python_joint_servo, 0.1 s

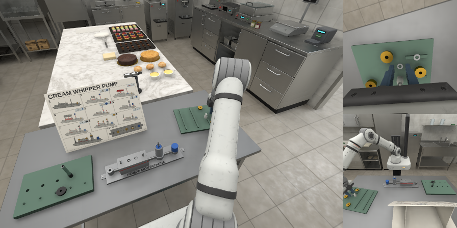R joints 36 52 79 0 49 -117, 582 -379 33, 0 0 -100, -99 17 0, 28. Torso joints 578. Base. Camera 1 119 715, 68 -27 -68, -37 -93 0
arm.servo_j([0.629, 0.900, 1.374, 0.004, 0.863, -2.035])
arm.gripper.move(0.028)
torso.move(0.578)
base.move(0.000, 0.000, 0.000)

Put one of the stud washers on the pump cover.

arm.servo_j([0.629, 0.908, 1.374, 0.004, 0.855, -2.035])
